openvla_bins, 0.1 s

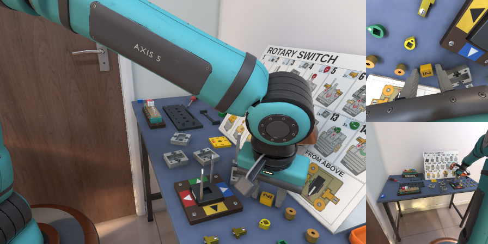R 174 153 448, 17 76 62, -84 -22 49, 36. Camera 1119, 0 -91 -40

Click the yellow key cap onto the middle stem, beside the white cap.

128 128 128 128 128 128 28
